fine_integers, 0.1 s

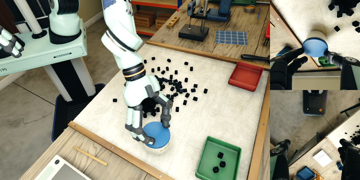R 531 39 325, 0 0 -100, 0 100 0, 152, tips 0 -92 177, 15 90 178, -15 90 178. L 771 465 92, 46 13 -88, -45 88 -11, 57, tips 0 39 176, 15 -44 178, -15 -35 177. Camera 1040 403 568, -69 6 -72, 22 97 -13
53062,3862,32484,8,-31411,-8,15230,0,-9175,17672,1517,9013,17823,-1517,9013,17823,77051,46450,9167,-6549,25581,157,5652,0,3945,17572,1517,-4380,17812,-1517,-3536,17749

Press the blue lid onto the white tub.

53066,3839,32454,0,-31413,-12,15230,0,-9174,17672,1517,9011,17824,-1517,9011,17824,77059,46469,8744,-6543,25583,160,4189,0,3434,17489,1517,-3594,17721,-1517,-3500,17741
